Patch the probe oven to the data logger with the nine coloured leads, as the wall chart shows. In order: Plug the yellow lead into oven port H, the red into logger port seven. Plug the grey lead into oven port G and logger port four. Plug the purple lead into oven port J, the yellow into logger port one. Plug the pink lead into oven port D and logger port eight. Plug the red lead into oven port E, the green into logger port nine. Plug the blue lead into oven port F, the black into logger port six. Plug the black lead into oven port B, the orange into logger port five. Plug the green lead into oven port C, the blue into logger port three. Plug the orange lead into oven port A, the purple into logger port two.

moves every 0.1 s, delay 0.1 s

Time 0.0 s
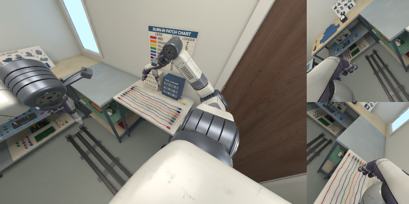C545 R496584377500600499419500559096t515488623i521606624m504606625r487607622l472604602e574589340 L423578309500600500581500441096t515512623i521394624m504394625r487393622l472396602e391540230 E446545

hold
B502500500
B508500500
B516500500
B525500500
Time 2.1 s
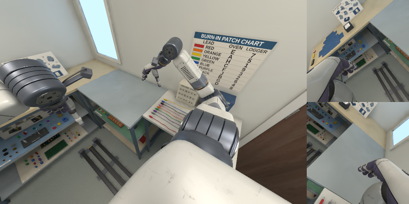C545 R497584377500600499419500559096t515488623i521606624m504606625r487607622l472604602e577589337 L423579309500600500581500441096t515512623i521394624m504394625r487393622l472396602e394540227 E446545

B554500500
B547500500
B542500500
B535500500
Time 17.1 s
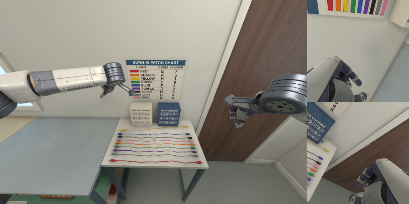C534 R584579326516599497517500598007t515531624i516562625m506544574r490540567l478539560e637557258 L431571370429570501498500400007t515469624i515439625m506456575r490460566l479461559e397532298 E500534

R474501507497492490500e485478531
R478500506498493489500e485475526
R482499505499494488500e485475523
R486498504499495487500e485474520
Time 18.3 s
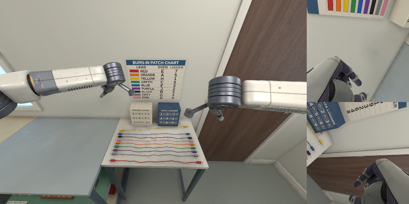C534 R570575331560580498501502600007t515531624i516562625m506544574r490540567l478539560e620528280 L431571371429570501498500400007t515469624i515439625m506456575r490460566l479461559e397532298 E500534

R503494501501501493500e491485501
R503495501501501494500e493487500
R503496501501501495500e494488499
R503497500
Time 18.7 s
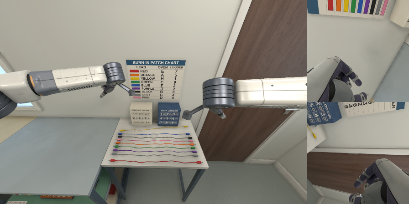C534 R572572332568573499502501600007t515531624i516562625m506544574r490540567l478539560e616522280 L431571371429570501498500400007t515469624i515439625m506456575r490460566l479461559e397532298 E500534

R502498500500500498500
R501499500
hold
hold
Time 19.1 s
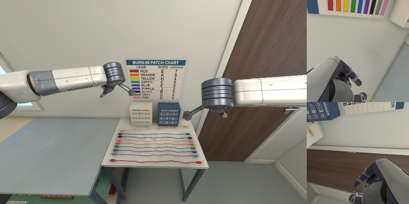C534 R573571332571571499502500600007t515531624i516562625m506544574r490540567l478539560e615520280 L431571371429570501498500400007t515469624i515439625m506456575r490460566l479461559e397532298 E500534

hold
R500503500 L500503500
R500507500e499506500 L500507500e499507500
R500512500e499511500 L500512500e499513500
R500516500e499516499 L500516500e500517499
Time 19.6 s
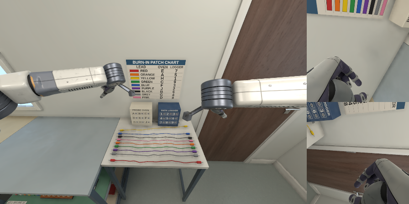C534 R573571332571571499502500600007t515531624i516562625m506544574r490540567l478539560e615519280 L431571371429570501498500400007t515469624i515439625m506456575r490460566l479461559e397531298 E500534

R500519500e500520500 L500519500e500519499
R500523500e500523501 L500523500e500522500
R500526500e500524502 L500526500e499524501
R500526500e500523502 L500526500e499524500
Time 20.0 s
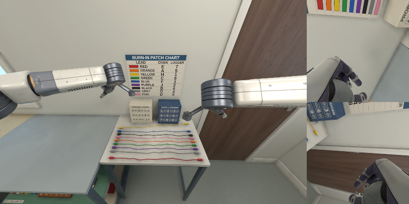C534 R573572332571571499502500600007t515531624i516562625m506544574r490540567l478539560e615519280 L431571370429570501498500400007t515469624i515439625m506456575r490460566l479461559e397531298 E500534

R500523500e500522501 L500523500e500522500
R500521500e500520500 L500521501e500521500
R500521500e500521500 L500521500e500521500
R500520500e500521500 L500520500e500521500
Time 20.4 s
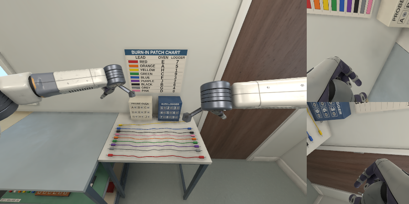C534 R573573332571571499502500600007t515531624i516562625m506544574r490540567l478539560e615520281 L431573371429570501498500400007t515469624i515439625m506456575r490460566l479461559e397532298 E500534

R500521500e500521500 L500521500e500521499
R500521500e500521500 L500521500e500521499
R500521500e500521500 L500520500e500521499
R500522500e500522500 L500521500e500522500
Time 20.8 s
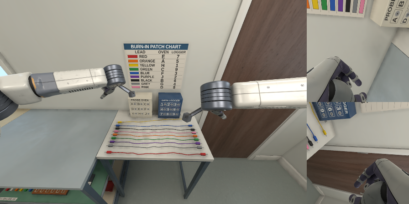C534 R573573332571571499502500600007t515531624i516562625m506544574r490540567l478539560e615519281 L431573371429570501498500400007t515469624i515439625m506456575r490460566l479461559e397532298 E500534

R500522500e500522500 L500522500e500522500
R500521500e500521500 L500522500e500522500
R500520500e500520500 L500521500e500521500
R500521500e500520500 L500521500e500520500
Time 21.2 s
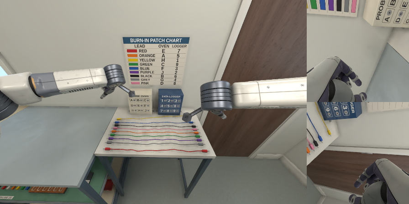C534 R573573332571571499502500600007t515531624i516562625m506544574r490540567l478539560e615519281 L431573371429570501498500400007t515469624i515439625m506456575r490460566l479461559e397532298 E500534

R500521500e500521500 L500520500e500520500
R500521500e500521500 L500520500e500521500
R500520500e500521500 L500521500e500521500
R500520500e500521500 L500521500e500521500
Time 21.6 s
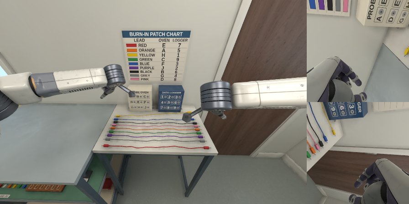C534 R573573332571571499502500600007t515531624i516562625m506544574r490540567l478539560e615519281 L431573371429570501498500400007t515469624i515439625m506456575r490460566l479461559e397532298 E500534

R500520500e500521500 L500520500e500520499
R500522500e500521500 L500521500e500521500
R500521500e500521500 L500521500e500521500
R500520500e500521500 L500521500e500521500
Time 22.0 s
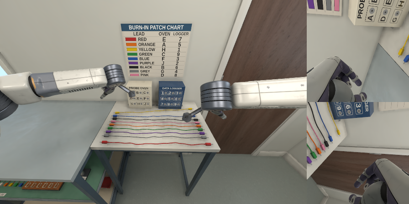C534 R573573332571571499502500600007t515531624i516562625m506544574r490540567l478539560e615519281 L431573371429570501498500400007t515469624i515439625m506456575r490460566l479461559e397532298 E500534

R500520500e500521500 L500520500e500521500
R500521500e500521500 L500521500e500521500
R500522500e500521500 L500521500e500521500
R500522500e500521500 L500522500e500521500
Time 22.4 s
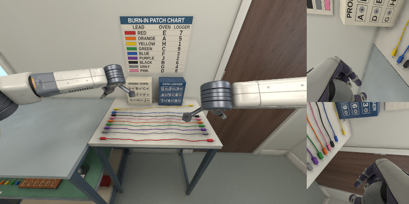C534 R573573332571571499502500600007t515531624i516562625m506544574r490540567l478539560e615519281 L431573371429570501498500400007t515469624i515439625m506456575r490460566l479461559e397532298 E500534

R500521500e500521500 L500521500e500521500
R500520500e500521500 L500521500e500521500
R500520500e500520500 L500520500e500520500
R500520500e500520500 L500519500e500520500
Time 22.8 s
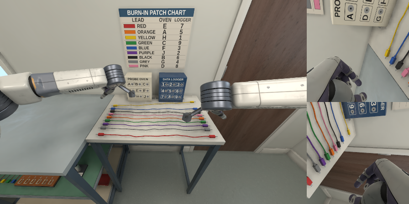C534 R573573332571571499502500600007t515531624i516562625m506544574r490540567l478539560e615519281 L431573371429570501498500400007t515469624i515439625m506456575r490460566l479461559e397532298 E500534

R500519500e500519499 L500519500e500520499
R500516500e500519498 L500517500e500519499
R500512500e500516498 L500513500e500515499
R500508500e500511499 L501508500e500510499
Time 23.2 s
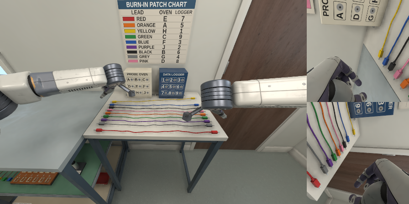C534 R573571332571571499502500600007t515531624i516562625m506544574r490540567l478539560e615519280 L431572371429570501498500400007t515469624i515439625m506456575r490460566l479461559e397532298 E500534

R500504500
hold
hold
hold
R500509500 L501506514500499500500
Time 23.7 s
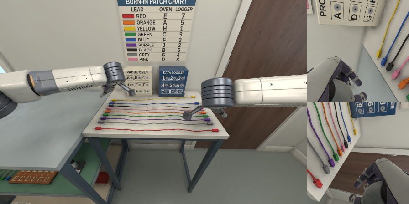C534 R573571332571571499502500600007t515531624i516562625m506544574r490540567l478539560e615520280 L432571371429570501498500400007t515469624i515439625m506456575r490460566l479461559e397532298 E500534

R500517499 L502512530500497500500
R500525500 L504518546500496500500
R501528500 L504521551500496500500
R500527499 L503524546501496500500e534516521
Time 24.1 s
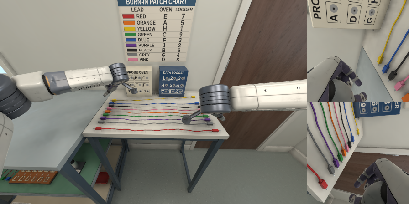C534 R573576332571571499502500600007t515531624i516562625m506544574r490540567l478539560e615522282 L432574380429571499501500400007t515469624i515439625m506456575r490460566l479461559e404535303 E500534

R500522499 L502526535501496500500e529515516
R500516500 L502523523501496500500
R500512500 L501520515501497500500
R500507500 L500512507501498500500
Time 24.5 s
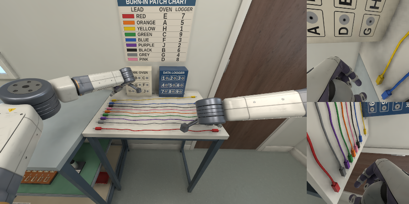C534 R573585332571571499502500600007t515531624i516562625m506544574r490540567l478539560e614526285 L433584395430571494508499400007t515469624i515439625m506456575r490460566l479461559e416541310 E500534

R500503499 L500505502
hold
hold
hold
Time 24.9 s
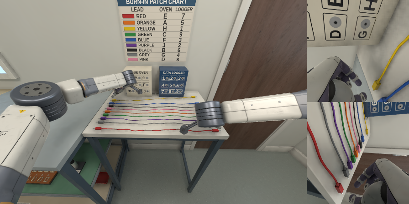C534 R573587332571571499502500600007t515531624i516562625m506544574r490540567l478539560e614527285 L434587397430571493510500400007t515469624i515439625m506456575r490460566l479461559e418543311 E500534

R500507501500501500500 L500507501500501500500
R501515501e497503505 L501514502500502500500
R501520501500501500500 L501520502500502500500
R500519501 L501520501
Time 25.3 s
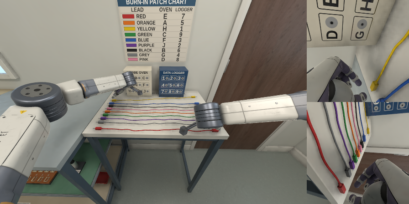C534 R573590332571571498503500600007t515531624i516562625m506544574r490540567l478539560e614528287 L434590398430571494508500400007t515469624i515439625m506456575r490460566l479461559e418545312 E500534

R499516500 L500516500
R500512500 L500512499
R500507500 L500506500
hold
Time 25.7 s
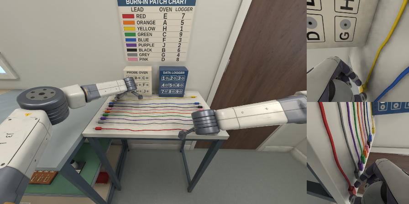C534 R573596332571571498503500600007t515531624i516562625m506544574r490540567l478539560e613530289 L434596398430571495507500400007t515469624i515439625m506456575r490460566l479461559e418548312 E500534

hold
hold
Rt500505500i500495500 Lt500494500i500503500
hold
Ri501494500 Lt500494500i500504500
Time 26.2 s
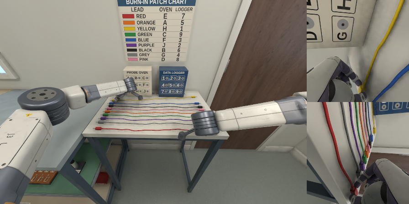C534 R573597332571571498503500600004t515533624i515560626m506543574r490540567l478539560e613531289 L434597398430571495507500400004t515466625i516440625m506456574r490460566l479461559e418548312 E500534

Rt500499500 Lt500499500i500501500
Rt500506498i501492497m500500499r500500499l501500499 Lt501493498i501506498m500500499r500500499l500500499
Rt501513496i502487495m500500497r500500497l501500497 Lt501487495i502513495m500500497r500500497l500500497
Rt502518493i503484493 Lt502483494i503516494l501500497
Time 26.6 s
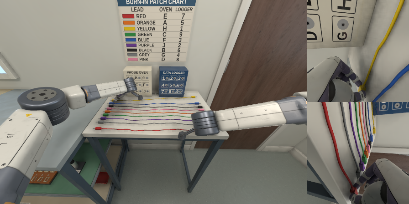C534 R573597332571571498503500600001t515534624i516557625m506544574r490540566l479539559e613530289 L434597398430571495507500400000t515464625i516441625m506456574r490460566l479461559e418548312 E500534

Rt502513496i502490496m500500497r500500497l501500497 Lt502484494m500500497r500500497
R500495500t501507498i501494498m500500497r500500497l500500497 L500497499t502484494i503516494m500500497r500500497l501499498
R500487500m500500497r500500497 L500491498m500500497l500500498
R500477500500496500500m500500497r500500497l500500498 L500484496500504500500m500500497r500500497l500500498
